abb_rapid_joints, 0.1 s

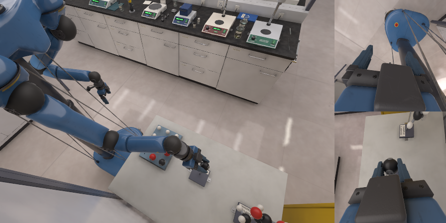R joints 13 27 85 -7 -67 8, 716 -393 231, 65 -27 -71, -37 -93 1, 40. L joints -1 -60 135 0 -75 1, 81 215 63, 0 0 -100, 0 -100 0, 94. Torso joints 804. Base. Camera 576 -557 1002, -3 54 -84, 100 -5 -6
T_ROB_R: MoveAbsJ [13.5,26.5,84.6,-6.6,-66.9,8.2], vmax, fine, tool0;
T_ROB_R: g_MoveTo 39.9;
T_ROB_L: MoveAbsJ [-0.7,-60.2,135.0,0.0,-74.6,0.8], vmax, fine, tool0;
T_ROB_L: g_MoveTo 94.0;
Set_torso [803.9];
Set_base [0.0,0.0,0.0];

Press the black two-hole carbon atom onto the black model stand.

T_ROB_R: MoveAbsJ [13.5,26.2,83.2,-6.7,-65.1,8.5], vmax, fine, tool0;
T_ROB_R: g_MoveTo 30.3;
T_ROB_L: MoveAbsJ [-0.7,-60.1,135.0,0.1,-74.7,0.8], vmax, fine, tool0;
Set_base [0.0,0.1,0.0];
